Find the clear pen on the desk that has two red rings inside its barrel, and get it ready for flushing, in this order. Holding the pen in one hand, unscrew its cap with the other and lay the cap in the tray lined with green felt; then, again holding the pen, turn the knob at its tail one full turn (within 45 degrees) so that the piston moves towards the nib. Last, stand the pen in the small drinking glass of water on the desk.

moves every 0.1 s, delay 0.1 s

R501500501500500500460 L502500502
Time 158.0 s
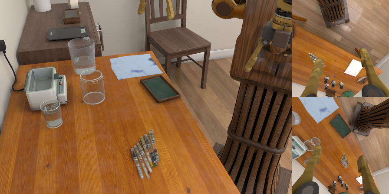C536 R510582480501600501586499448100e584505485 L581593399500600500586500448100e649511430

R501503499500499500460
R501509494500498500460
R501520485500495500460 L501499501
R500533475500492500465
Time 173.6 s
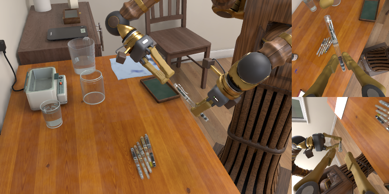C536 R517606418567556451479577561028e544532465 L537624404454582534559500581011e628543412

R514510493519516486500
R517513490510509493500
R519514489e504519484
R517513490
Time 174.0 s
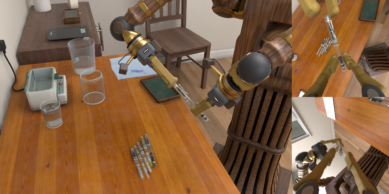C536 R521609415567556451503563577028e546534462 L537624404454582534559500580011e628543412

R514510493
R510506496500500500500
hold
hold
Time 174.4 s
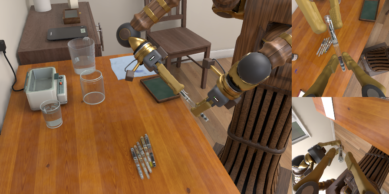C536 R525613412567556451504563578028e549536459 L537624404454582534559500580011e628543412

hold
hold
R501499502500500500472
hold
hold
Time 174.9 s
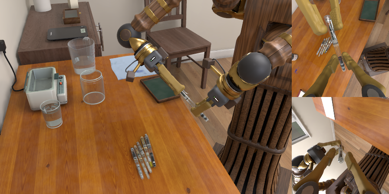C536 R526613412567556451504562578027e550536458 L537624404454582534559500580011e628543412

hold
hold
hold
R501499501495496504500
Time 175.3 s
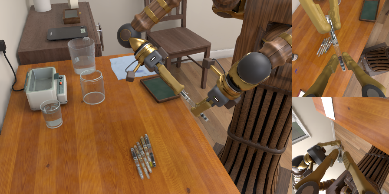C536 R526613412567556451504562578012e550536459 L537624404454582534559500581011e628543412

R501500502487489510500
R501499502476480517500
R500499502465471525500e488510499
R500499502458465530500
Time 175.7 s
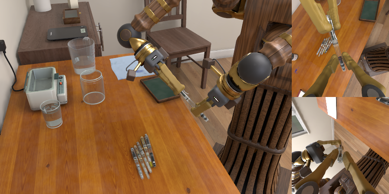C536 R526613412567556452491571570012e549535459 L537624404454582534559500581011e628543412

R500499502454462533500
R501499502453461533500e487509501
R500499502453461534500
R500499502452460534500
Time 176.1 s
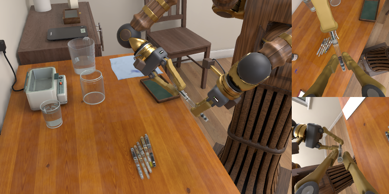C536 R526613412567556452445581518012e547534461 L537624404454582534559500580011e627543412

R500499502452460534500e486510502
R500499502452460534500
R500499502452461534500
R501499501452461534500e486509503
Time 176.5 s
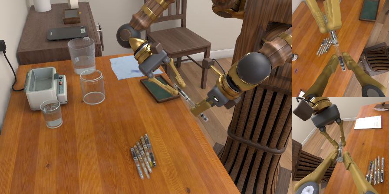C536 R526613412567556452426548452012e545533464 L537624404455583534559500580011e627543413

R500499502452461534500
R500499502452461534500
R500499501452460534500e485509503
R500499501452460534500
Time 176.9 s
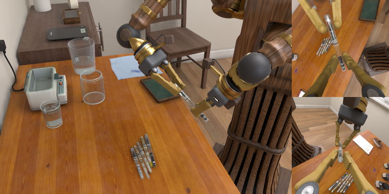C536 R526613412567556452451486414012e542531467 L537624404455583533559500580011e627543413

R500499501452461534500
R500499501452461534500e484510505
R500499502451461534500
R501498502451460534500
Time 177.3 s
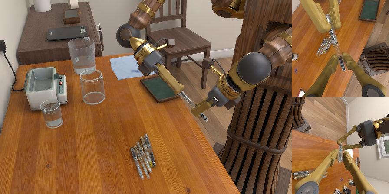C536 R525613412567557452505432426012e539530471 L537624403455583533559500581011e627543412

R501499501452460534500e483512505
R500499501452461534500
R500499501452461534500
R501499502452460534500e482514506
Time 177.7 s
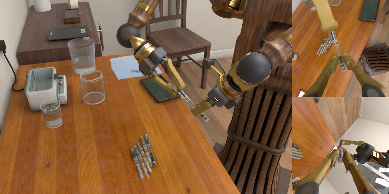C536 R525613412567557452556419483012e535529476 L537624403454582533559500581011e628543412

R501499502452460534500
R501498502452460534500
R501498501452460534500e480516507
R500498501455463532500
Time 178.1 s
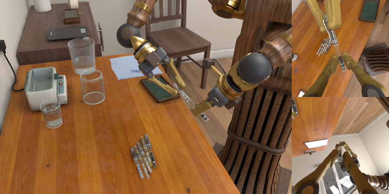C536 R525613412567557452574454549012e530529483 L537624403454582534559500581011e628543412

R500499501461468527500
R501499501471476520500
R501499502483486512500
hold
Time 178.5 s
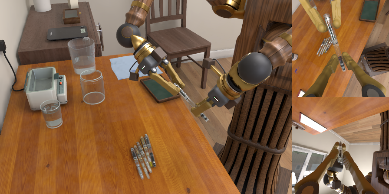C536 R525613412567556452555506583012e525531489 L537624403454582534559500581011e628543412

hold
hold
hold
R501499501500500500516
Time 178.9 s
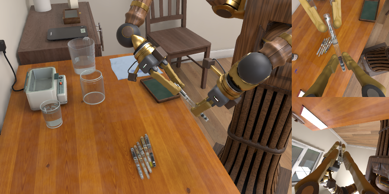C536 R525613412567557452550514586012e524531490 L537624404454582534559500581011e628543412

hold
hold
hold
R501499502501502499500
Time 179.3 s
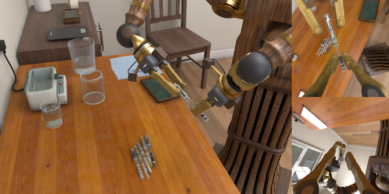C536 R525613412567556452550514586028e524531490 L537624404455582534559500580011e627543412

R501499502509508494500e503510481
R501499502518516487500
R501499502530525479500
R501499501539532472500e513508468
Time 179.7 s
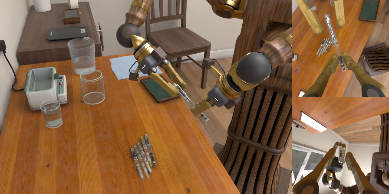C536 R525613412567556451559500581028e525530488 L537624404454582534559500580011e627543412

R501499502544537469500
R501499501546539467500
R501499501547540466500e514512468
R501499502548540466500
